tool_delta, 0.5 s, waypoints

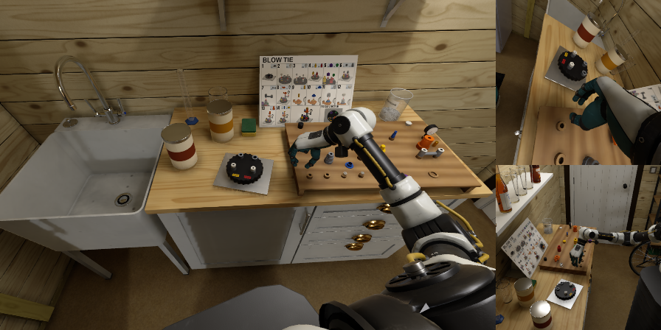R 179 544 493, -2 100 1, -92 -2 40, 24, tips 15 28 124, 24 66 126, 6 66 125, -10 41 66, -21 39 59. Base. Head -21 48. Camera 1548, 0 75 67, 100 0 0

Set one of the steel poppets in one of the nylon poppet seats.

R429308495503500471499t500500500i500500500m500500500r500500499l500500499
